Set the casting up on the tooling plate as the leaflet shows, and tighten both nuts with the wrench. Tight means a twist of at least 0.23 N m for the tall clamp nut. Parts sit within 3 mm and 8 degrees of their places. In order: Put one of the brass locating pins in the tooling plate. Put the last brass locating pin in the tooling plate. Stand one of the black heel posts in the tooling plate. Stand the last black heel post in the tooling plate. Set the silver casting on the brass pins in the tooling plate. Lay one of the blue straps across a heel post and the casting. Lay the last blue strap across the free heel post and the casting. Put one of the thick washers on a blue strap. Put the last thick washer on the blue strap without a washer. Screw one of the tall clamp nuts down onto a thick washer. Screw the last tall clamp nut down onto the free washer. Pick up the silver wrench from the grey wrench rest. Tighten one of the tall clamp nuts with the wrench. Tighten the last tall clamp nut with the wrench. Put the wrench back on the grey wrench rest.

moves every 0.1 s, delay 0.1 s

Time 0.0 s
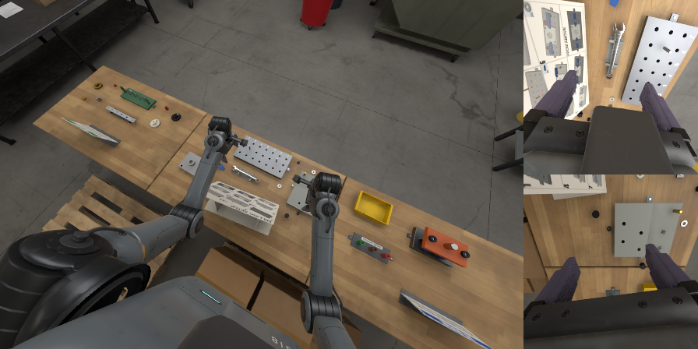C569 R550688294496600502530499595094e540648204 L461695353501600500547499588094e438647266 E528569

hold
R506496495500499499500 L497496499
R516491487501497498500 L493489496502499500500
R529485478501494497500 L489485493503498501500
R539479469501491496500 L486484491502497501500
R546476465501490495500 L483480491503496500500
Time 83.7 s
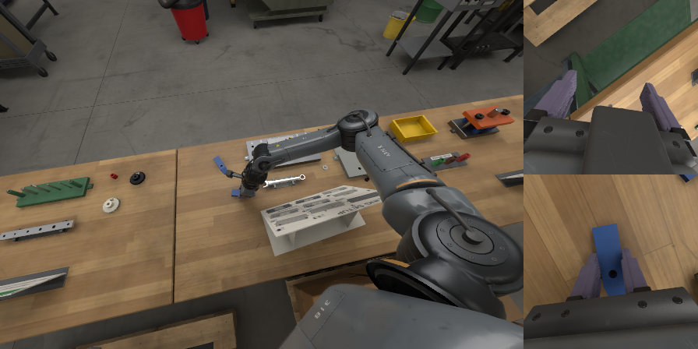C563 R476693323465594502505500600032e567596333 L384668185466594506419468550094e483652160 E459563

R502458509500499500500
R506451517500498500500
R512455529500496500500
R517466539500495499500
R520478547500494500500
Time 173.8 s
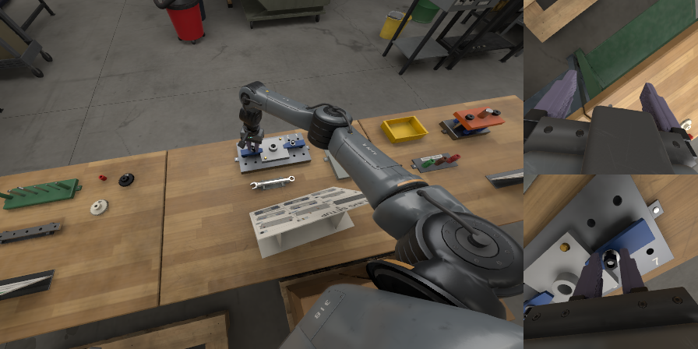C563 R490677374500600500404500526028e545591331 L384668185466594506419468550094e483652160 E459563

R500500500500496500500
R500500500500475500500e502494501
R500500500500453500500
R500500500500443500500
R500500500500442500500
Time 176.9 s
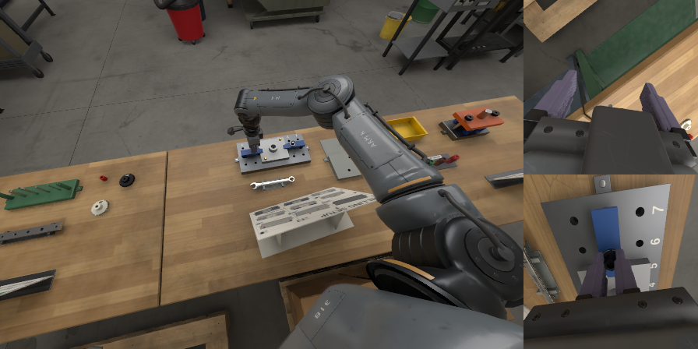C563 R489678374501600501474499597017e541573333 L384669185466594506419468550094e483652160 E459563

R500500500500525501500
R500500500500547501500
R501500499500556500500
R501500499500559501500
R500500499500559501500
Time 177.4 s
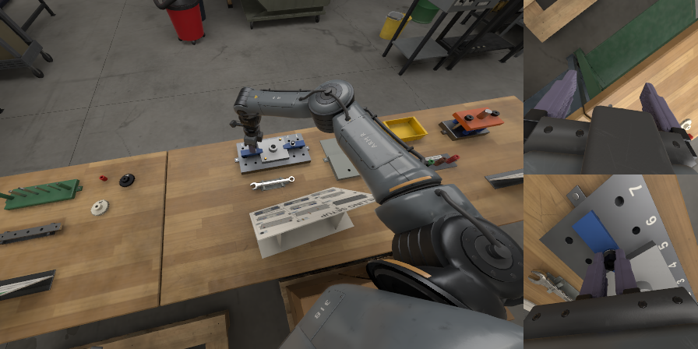C563 R489678374501600501533499594017e542577333 L384669185466594506419468550094e483652160 E459563

R500500499500558500500
R500500498500559500500
R500500498500559501500
R500500498500559501500
R500500498500558500500
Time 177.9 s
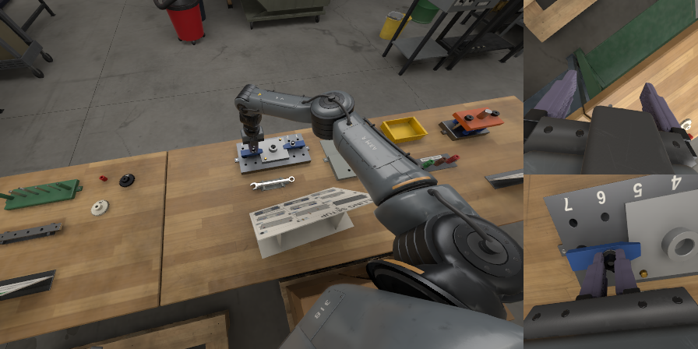C563 R490678375500600501600500499017e545584333 L384669185466594506419468550094e483652160 E459563

R499500498499558501500
R499500498500558501500
R499500498500559501500
R499500498500559501500
R499500498500558501500
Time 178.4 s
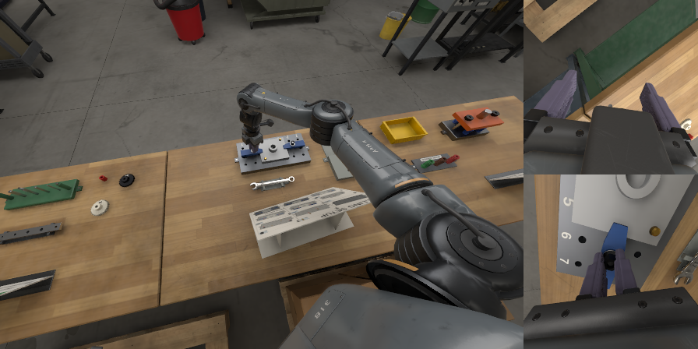C563 R490678375501600501553500415017e545588332 L384669185466594506419468550094e483652160 E459563

R498500499500558501500e501504500
R498500499500559501500
R498500499500559501500e501502500
R499500499500558501500
R499500500500558501500e502500500
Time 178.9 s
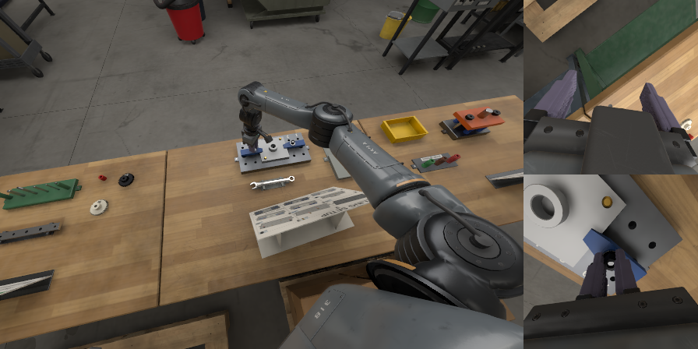C563 R490677374501600500446501416017e545590332 L385668185466594506419468550094e483652160 E459563

R499500500501559501500e502497501
R499500500501557501500
R499500500500550501500
R499500500500540501500
R500500500500522500500
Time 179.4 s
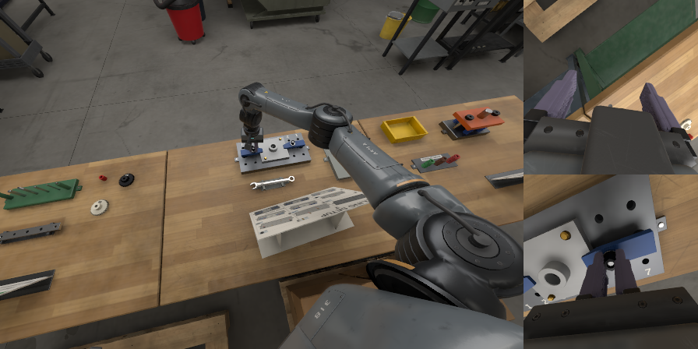C563 R490677374500600500400500507017e545591331 L384668185466594506419468550094e483652160 E459563

R500500500500507500500
hold
hold
R500500500500500500511
hold
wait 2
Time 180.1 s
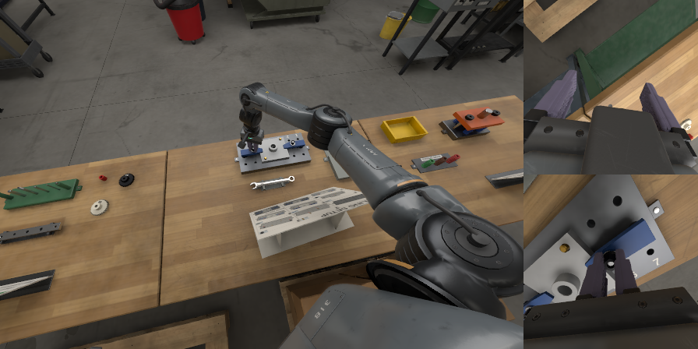C563 R490677374500600500404500527017e545592331 L384668185466594506419468550094e483652160 E459563

hold
hold
R500500500500486500500
R500500500500462500500
R500499500500447500500e501491503
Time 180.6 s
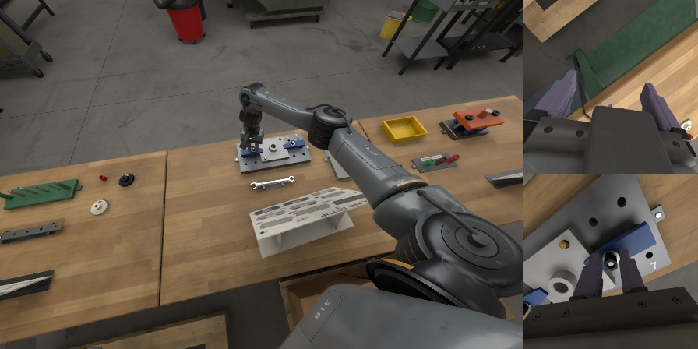C563 R490677374500600500400500510028e545592331 L384668185466594506419468550094e483652160 E459563

R500499500500443500500
R500500501500442500500
R500500501500441500500
R500500500500441499500
R500500500500442499500e499489501
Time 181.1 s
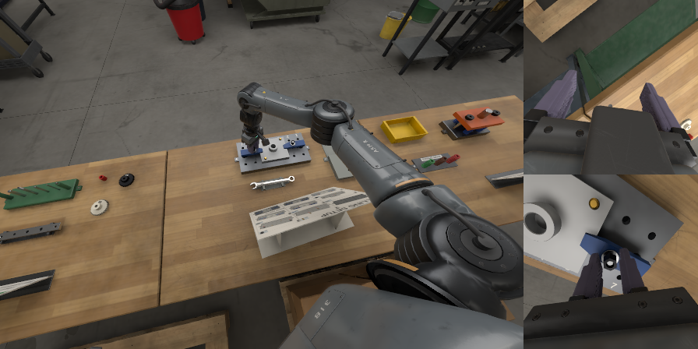C563 R490677374500600500447500415028e545588332 L384668185466594506419468550094e483652160 E459563

R499500500500442500500e498484503
R500499500500442500500
R500499500500442500500
R500500500500441500500
R500500500500441499500e496488500
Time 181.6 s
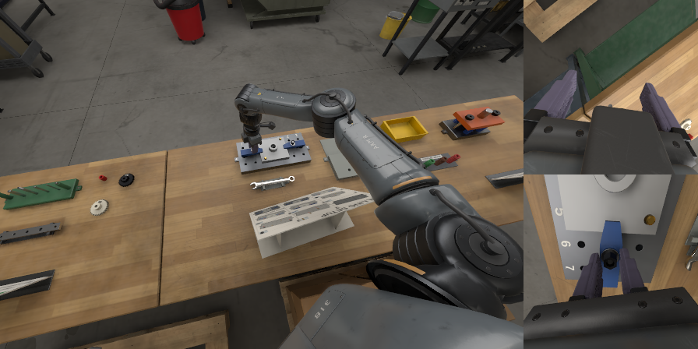C563 R490677374500600500553500415028e544581333 L384668185466594506419468550094e483652160 E459563

R500500500500442499500
R500500500500442500500
R500500500500442500500
R500500500500441500500
R499499500500441500500
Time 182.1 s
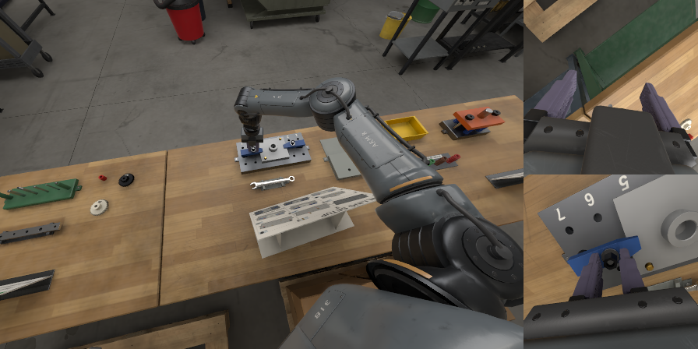C563 R490677374500600501597500523028e542574334 L384668185466594506419468550094e483652160 E459563

R500500500500442499500
R500500500500442500500
R500500500500442500500e500496500
R501500500500442500500e502501501
R500500500500446500500e502504501
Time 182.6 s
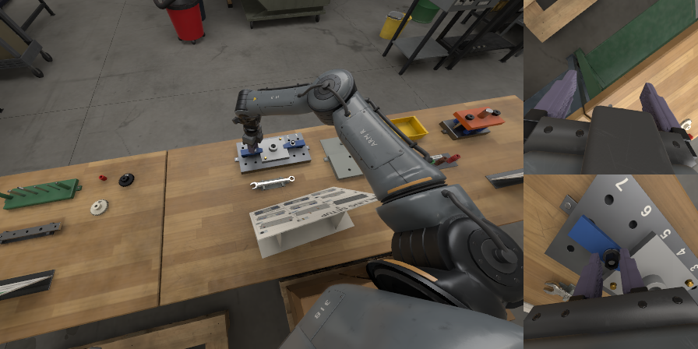C563 R490677374500600501533499594028e541570333 L384668185466594506419468550094e483652160 E459563

R500500500500455499500e501507500
R500500500500469499485e501507500
R500500500500486500500
hold
hold
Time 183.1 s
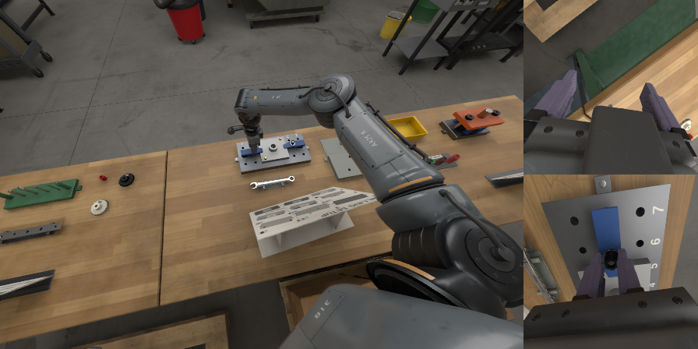C563 R489677374500600501474499597017e542572334 L384668185466594506419468550094e483652160 E459563

hold
hold
R500501500500514500500
R500501500500537500500
R500501499500553500500
R501501499500559501500
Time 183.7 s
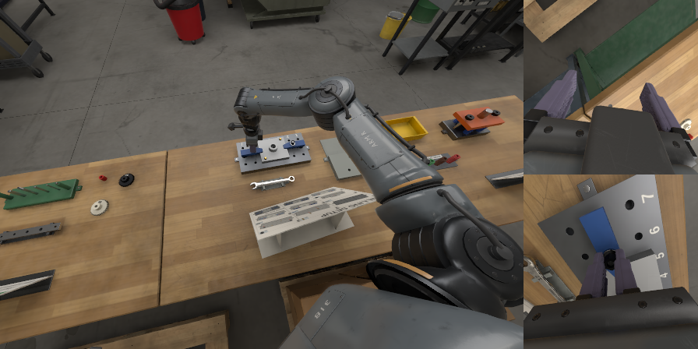C563 R489677374500600501511499599017e542574334 L384668185466594506419468550094e483652160 E459563

R501501499500559501500
R500501499500559500500
R500501499500559500500
R500501498500559501500
R500501498500559501500
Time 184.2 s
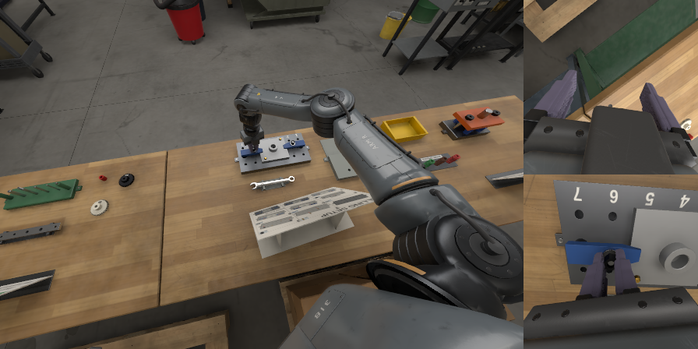C563 R490677375501600501594499533017e544581333 L384668185466594506419468550094e483652160 E459563

R500501498499558501500
R500501498499558501500
R499501498500559500500
R499501498500559500500
R499501498500559501500
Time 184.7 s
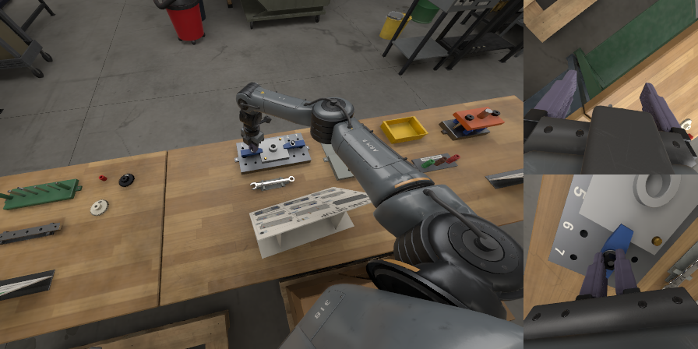C563 R490677375501600501562500422017e545587332 L384668185466594506419468550094e483652160 E459563

R499501498500559501500
R499501499500558501500
R499501499500559501500e501504499
R498501499500559501500e501500500
R499501499500558501500
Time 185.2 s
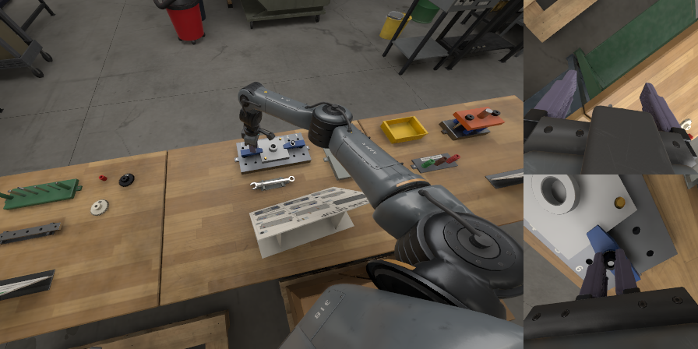C563 R490677374501600500466501406017e545590332 L384668185466594506419468550094e483652160 E459563

R499501500501558501500e502500501
R499501500501558501500
R499501500500559501500e501500500
R499501500500554501500
R499501500500545500500
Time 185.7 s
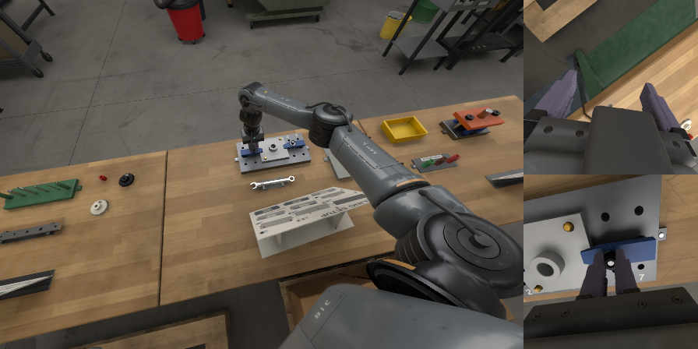C563 R490677374500600500401500489017e545590332 L384668185466594506419468550094e483652160 E459563

R500501500500531500500
R500501500501514500500
hold
R500501500500500500500
hold
hold
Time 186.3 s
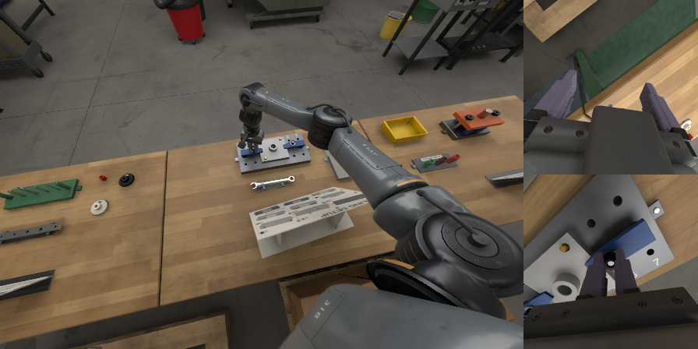C563 R490677374500600501404500526017e545592331 L384668185466594506419468550094e483652160 E459563

R500500500500500500500
hold
hold
hold
R500500500500500500511
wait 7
R500500500500491500500
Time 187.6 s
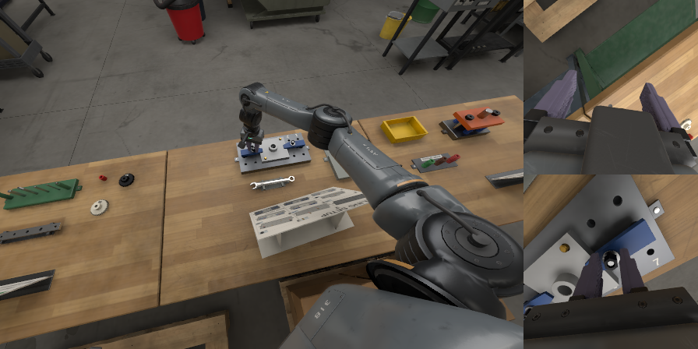C563 R490677374500600501404500526028e545592331 L384668185466594506419468550094e483652160 E459563

R500500500500469500500
R500500500500450500500
R500500500500444500500
R500500500500444500500
R500500500500444500500
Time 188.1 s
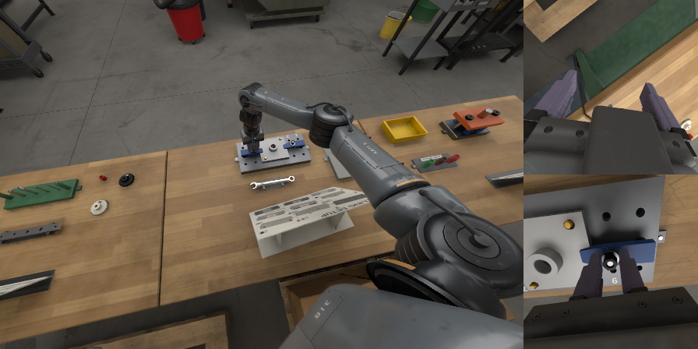C563 R490677374500600501407500463028e545590332 L384668185466594506419468550094e483652160 E459563

R500500501500443499500
R500500501500443499500e497490501
R500500500500444500500
R501500500500444500500
R501500500500443499500
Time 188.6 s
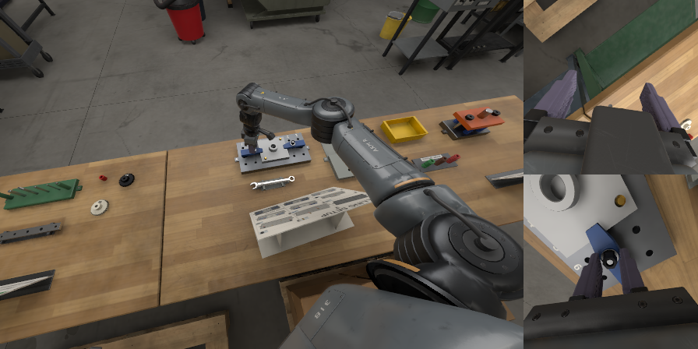C563 R490678374500600501489501401028e545586333 L384668185466594506419468550094e483652160 E459563

R500500500500443499500
R499500500500444500500e498488502
R500500500500444500500
R500499500500444500500
R499500500500444500500
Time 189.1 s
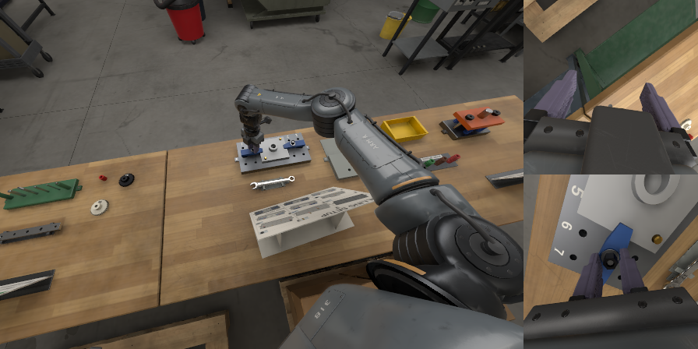C563 R490678374500600501583500444028e544580333 L384668185466594506419468550094e483652160 E459563

R499500500500444499500
R500500500500443499500
R500500500500446500500
R500500500500455500500
R500500500500467500485e497491500
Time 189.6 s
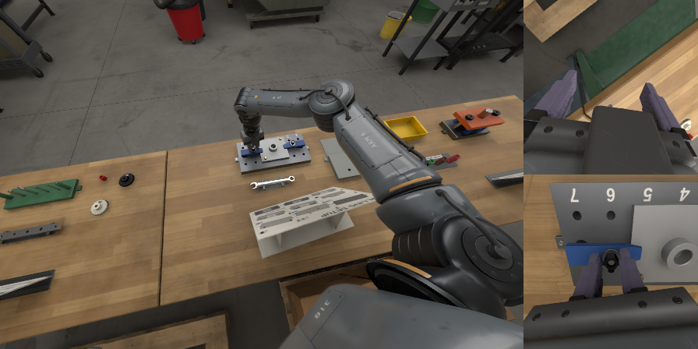C563 R490678374500600501585499553028e542574334 L384668185466594506419468550094e483652160 E459563

R500500500500483500500
hold
hold
hold
hold
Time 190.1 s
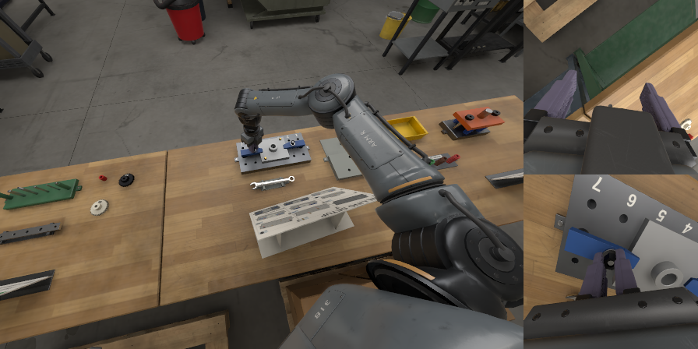C563 R490677374500600501571499571017e542573334 L384668185466594506419468550094e483652160 E459563

R500500499500509500500
R500500499500532500500
R500500499500550500500
R500500499500556501500
R500500499500557501500
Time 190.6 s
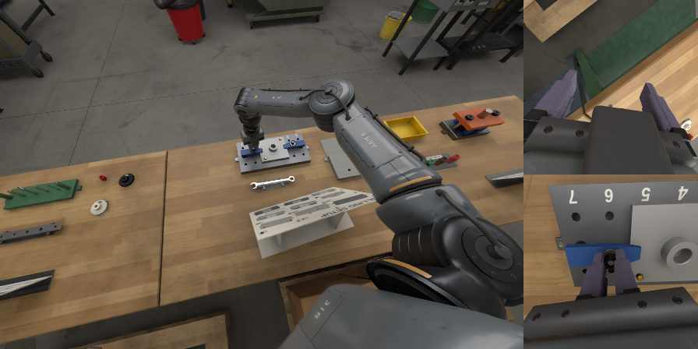C563 R490677374501600501597499525017e542575333 L384668185466594506419468550094e483652160 E459563

R500500499500558501500
R500500499500558500500
R500500499499557500500
R500500499500557501500e502507500
R500500499500557501500
